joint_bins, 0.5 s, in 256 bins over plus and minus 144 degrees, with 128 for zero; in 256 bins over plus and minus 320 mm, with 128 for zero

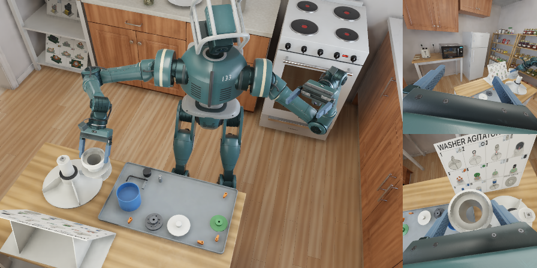R joints 40 79 -23 115 -114 78 36, 490 -419 307, 62 -8 -78, -12 -99 1, 91. L joints 39 56 33 121 -80 82 -6, 376 329 578, 78 -62 -7, -62 -76 -17, 110. Torso joints 398. Base. Camera 1250 37 1394, -65 -4 -76, -11 99 4

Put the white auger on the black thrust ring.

122 145 125 120 131 120 139 192 128 128 128 128 128 128 128 255 128 128 128 128
